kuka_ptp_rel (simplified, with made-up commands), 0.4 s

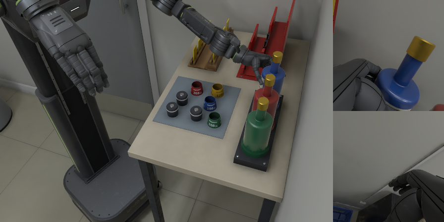R joints 134 42 -115 98 92 -69 55, 565 -173 490, 0 0 -100, 100 0 0, 81, tips 13 -10 103, 18 89 104, 3 90 105, -11 90 102, -24 88 86. L joints 19 43 -27 79 -15 -27 141, 649 389 141, 81 -40 -43, -44 -90 0, 66, tips 13 -2 105, 16 -81 106, 2 -80 105, -11 -78 102, -23 -78 91. Torso joints 923. Base. Camera 984 -358 823, -53 45 -72, 71 69 -9

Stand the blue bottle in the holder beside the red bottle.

L: PTP_REL {A1 -0.30, A2 -1.42, A3 0.68, A4 -1.72, A5 -1.76, A6 1.30, A7 0.35}
L: GRIP(50.9)
L: SET_thumb({thumb_x -1.2, thumb_y 0.1, thumb_z 0.0})
